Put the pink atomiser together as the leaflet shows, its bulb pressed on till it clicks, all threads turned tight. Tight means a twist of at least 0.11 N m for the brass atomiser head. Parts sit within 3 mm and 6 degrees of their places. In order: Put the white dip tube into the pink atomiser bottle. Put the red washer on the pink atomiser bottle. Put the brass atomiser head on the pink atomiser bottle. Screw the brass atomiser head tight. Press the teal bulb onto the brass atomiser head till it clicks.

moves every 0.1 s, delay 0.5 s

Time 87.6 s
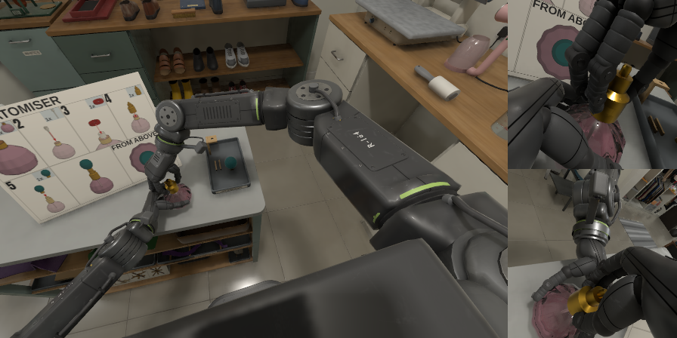C555 R444620321501600501429501430026t512519605i520557606m505557606r492534556l482532550e529561325 L445634322566547559567500426066t513502604i518425606m503420605r490422602l476425592e398607212

R501499498499544501500r500500498 L502499499500484500500
R501499499500551501500r500500498l500500498 L502500500500483500500
R501499500501559501500 L502500500500480500500
R500498499501565501500t505523493r499500498l501501498e471518492 L502500499500478500500e547516505
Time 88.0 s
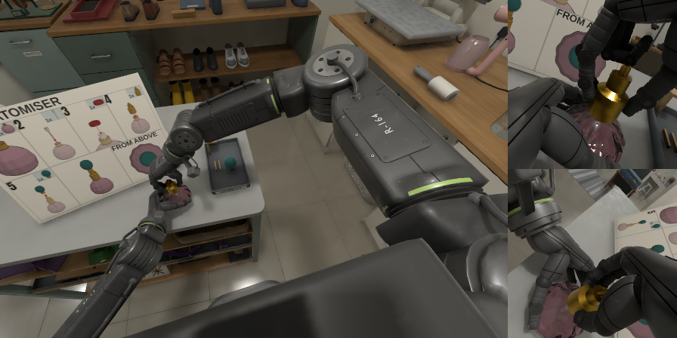C555 R444621321501600501401501483022t512521604i520557605m505555605r492534553l483532549e534547327 L444634322552547571581500441066t513502604i517425606m503420605r489422602l476425592e408615209

R500498499501568501500e458506487 L502500499500476500500
R500498499501553500500 L503500499500481500500
R500498499501531500500t506523492i497486496r500501498l500500499
R501498499501513500500
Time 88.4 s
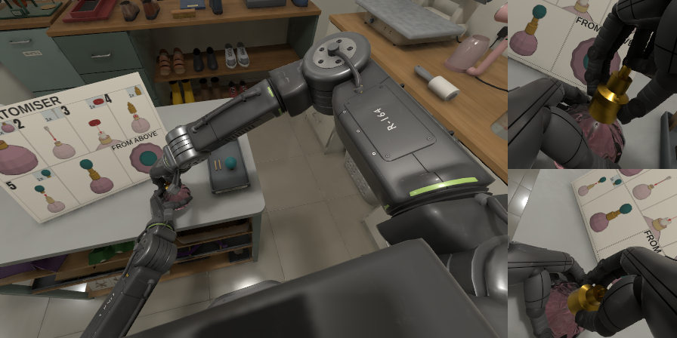C555 R444621321501600500406501535022t511522604i521556605m505556605r492534551l482533547e533546327 L444633322538547580590500457066t512502604i518425606m503420605r490422602l476425592e419620208

hold
Rt506525491m499490496r500501499l500501499
hold
R500498499500500499500t504516496i498491498m500494498
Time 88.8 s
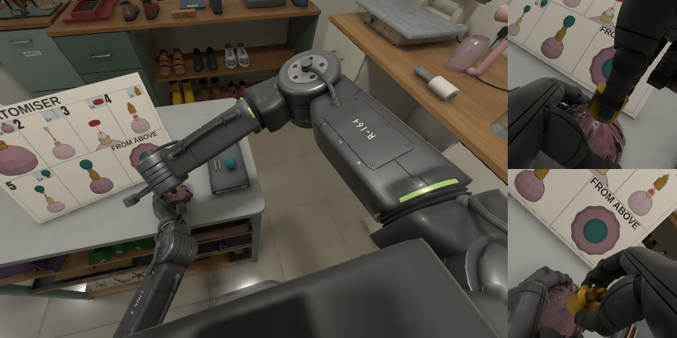C555 R444621321500600500454500589022t511521604i521556605m505555605r491534550l483533545e522550323 L443634322517547587598500481066t513502604i518425606m503420605r490421602l476425592e435625209

R501498499500498499500t501504499i500498499m501499499l500499500e498496499 L502500500500501501500
R501499499500495500500t500499500i500501500m501501500r500499500 L502500500500502501500
R501499499500493500500t500499500m500501500
R501499499500490500500t500498500i500502500m500502500l500500501 L502499500500504500500
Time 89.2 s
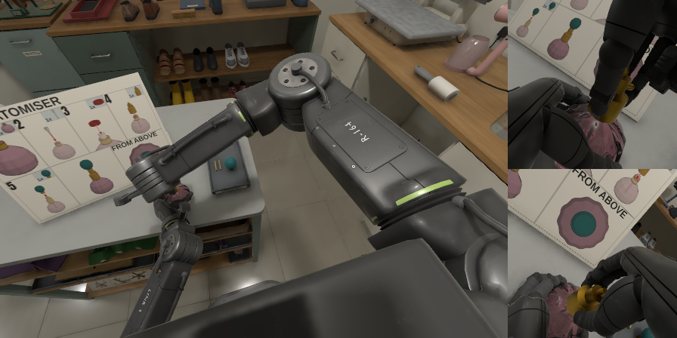C555 R444621321499600500464499593022t512521604i521556606m505555605r492535548l482533544e520550322 L443634322514547587599500485066t513501604i518425606m503420605r490421602l476425592e437626210

R501499499500482500500t500498500i500502500m500502500 L501499500500506500500t498476499r501506501l501501500
R501499499500472499500t500494500i500507500m500507500r500500502 L501499500500510500500
R501499499500458499500t500494500i500508500m500510500r500500503l501500503e525491508 L500499499500514500500
R501500499499447500500t500496500i499506500m500507500 L500499499501518500500
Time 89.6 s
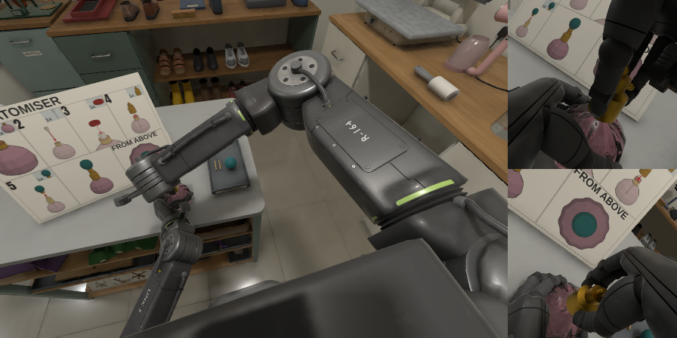C555 R444621321500600501462499592025t512519605i521557606m505556605r492535548l482533543e520549322 L443634322514547587599500484066t514501604i518425606m503420605r490421602l476425592e436626210

R502500500499441500500m500503500r500499505l500500502 L499499499501520500500t499475500i499512499r501505500l500502500
R502499500499440500500l500500503e519488504 L499499500500521500500e454483500
R501498500499445501500r500500504l500500503 L499499500500519500500
R499497501500451502500r500500502e510513503 L500499500500517501500l500500501
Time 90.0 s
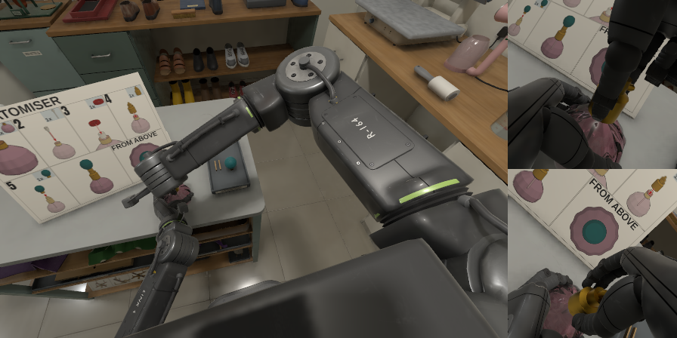C555 R444620321500600501444499583031t512516605i521560606m505559605r492534548l482533544e524548324 L444634322520547586597500477066t513502604i518425606m503420605r490422603l477426592e433625209

R498497502500452502500e513542504 L500499499500517500500
R500498501499448502500 L500499500500518501500e462477507
R502499500498442501500 L500499500500520500500
R501499499498438501500 L499499500500521500500
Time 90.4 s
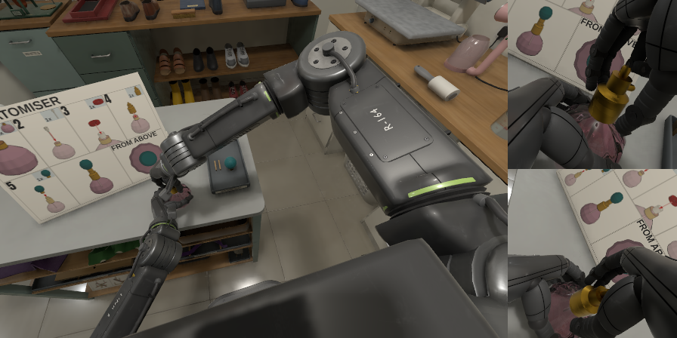C555 R444621320503600500405502532041t512512605i520566606m505566605r492534553l482533547e532544326 L444634322538547580590500457066t513502604i517426605m503420605r490422603l477426592e420621208

R501500497498446502500e467524488 L498500499500518500500
R500498497499465502500 L498499499
L499499499501505500500
R501499499
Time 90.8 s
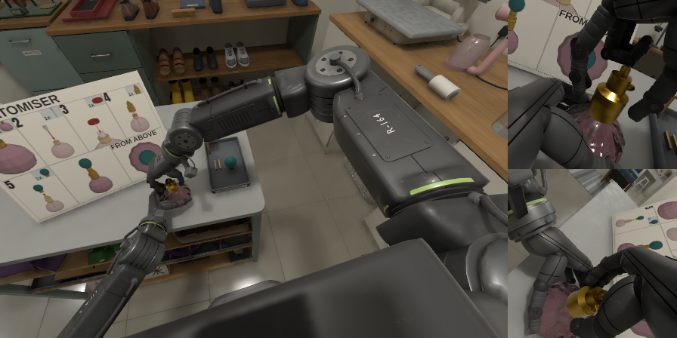C555 R444619321502600502404502474041t512512605i520566606m505566605r492534555l482533549e535552327 L445633322554547570579500439066t513502604i517426605m503420605r490422602l477426592e407614210

hold
hold
R501499499500502500500t501503500i500497500m500498500
R501499499500505500500t501505500i500494500m500495500 L501499499500499500500
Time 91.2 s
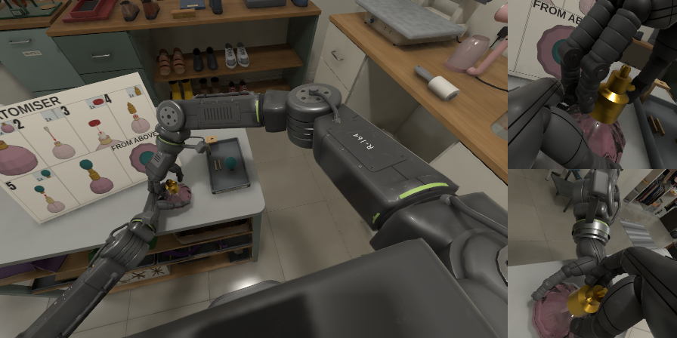C555 R444620321500600500437500422041t512512605i520566606m505566605r492534555l482533549e527563324 L445634322567547558565500424066t513502604i517426605m503420605r490422602l477426592e397607213

R501499499500506500500m500495500 L501499499500498500500
R502500499500507500500t500505500i500493500m500495500 L501499499500497500500
R502500499500511500500t500505500i500493500m500495500 L501499499500496500500
R502499499500518500500i500493500m500495500 L501499499500494501500
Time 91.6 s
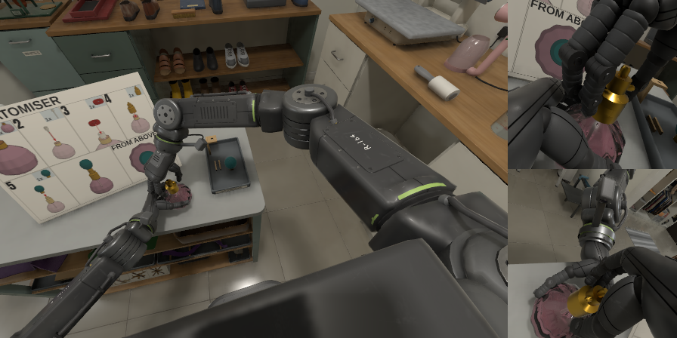C555 R444620321500600500440500420041t512512605i520566606m505566605r492534555l482533549e526563323 L445634322568547557564500423066t513502604i517426605m503420605r490422602l476426592e396606213

R501499499501534500500t500505500i500498499m500495500e520483508 L502499499500489501500
R501500500501549500500t500499500m500497500 L502499499501484500500
R501499500500555500500t501509498i499492498m500496498 L502500498501481500500e537524491
R502499498499553501500t502518495i498487497m500492497r500500498l500500498e506455502 L502500498501481500500
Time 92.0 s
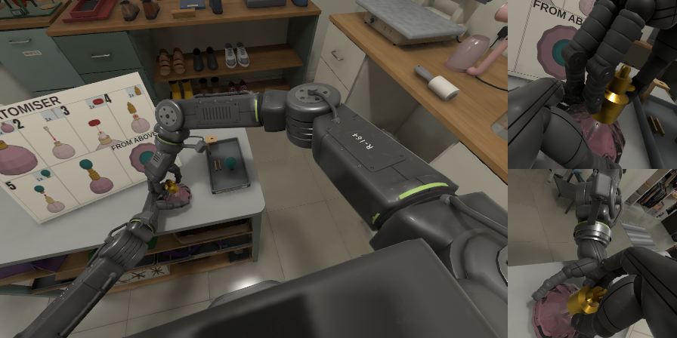C555 R444620321500600500435500424029t513518605i520558606m505560605r492534555l482533549e527563324 L445634322566547558566500425066t513502604i517426605m503420605r490422602l476426592e397607212

R503499497499551501500t502526491i498484495m500490495e504478501 L502500498500482500500
R502500497500554501500t502524492r500500497l501500498e507512501 L501500499500481500500e524514498
R501499499500559502500t503524492i497484495m499489496l501501498 L501500500500479500500e545521499
R500499501501565502500t506523492r500500498 L502500500500478500500
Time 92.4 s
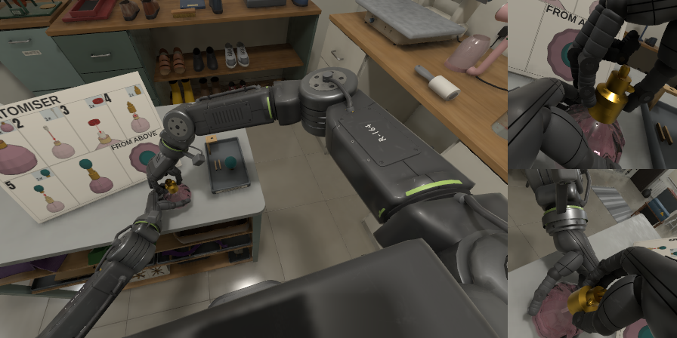C555 R444620321502600502409502458026t512519605i520557605m505557606r492534555l482533549e533557326 L445633322558547567575500434066t513502604i517425605m503420605r490422602l476426592e403611210

R500498501502565502500r500500498l500500498e474519493 L502500500500478500500
R500498500502557501500r500500498l500500498e467508491 L502500499500481500500
R500498500501546500500e465493490 L501500500501484500500
R500499499501535500500r500500498l500500498e467483490 L501500500501488500500
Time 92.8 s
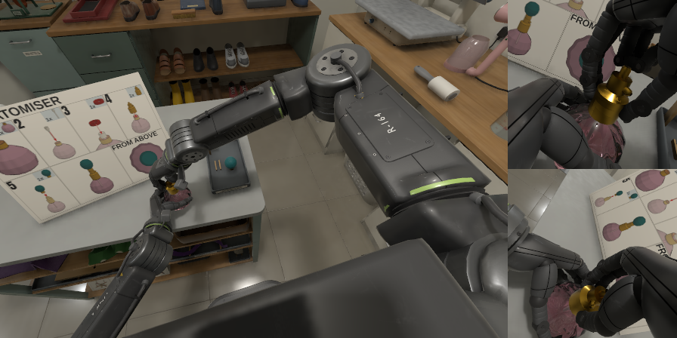C555 R444621320502600500402502519022t510522604i521555606m506557605r492534553l482533547e536549327 L444634322542547578588500452066t512502604i518426605m504421605r490422602l477426592e414618209

R501499499501526499500e473482491 L502499500500491501500
R501499499501516499500
Rt508524492r500501499l500501499
L501500500t501475500i499511500m500507499
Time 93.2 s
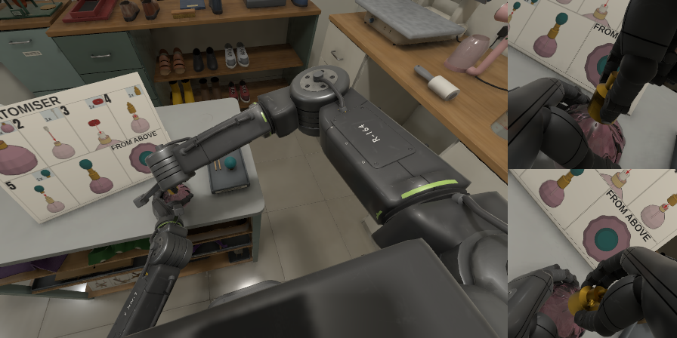C555 R444621321500600499439500579022t511521604i520555606m504555605r492533551l482534545e529556326 L444634322522547585597500475066t513502604i517426605m503421605r490422602l477426592e430624209

L501500500501499500500
Rt511524492r499501499
hold
hold
